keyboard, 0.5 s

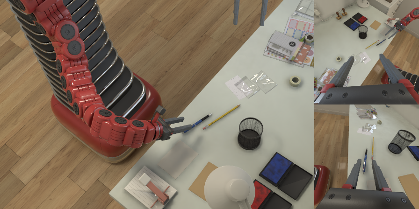R -30 1463 778, 68 59 44, 60 -10 -79, 33. L 204 1234 1038, -11 77 -63, -99 -17 -3, 80. Camera 1530, -8 86 51, 100 9 0

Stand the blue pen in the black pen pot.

R> d1 f11 w2 i2 e1 j1
